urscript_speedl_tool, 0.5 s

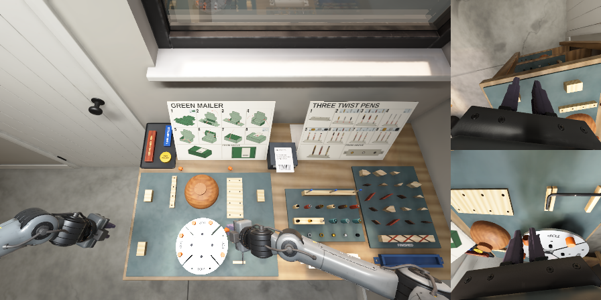R 22 859 6, -42 89 18, 9 23 -97, 15. L -431 822 4, 0 100 0, 40 0 92, 27. Base. Head 0 69. Camera 1813, 0 93 36, 100 0 0

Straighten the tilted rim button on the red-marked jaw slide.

speedl(in_tool([-0.027, 0.011, -0.007, 0.55, -0.11, -1.72]), a=5) # right
rq_move(254) # right
speedl(in_tool([0.000, 0.000, 0.000, 0.00, 0.00, 0.00]), a=5) # left
rq_move(183) # left
set_base([0.000, 0.000, 0.000])
set_head([0.00, 0.00])
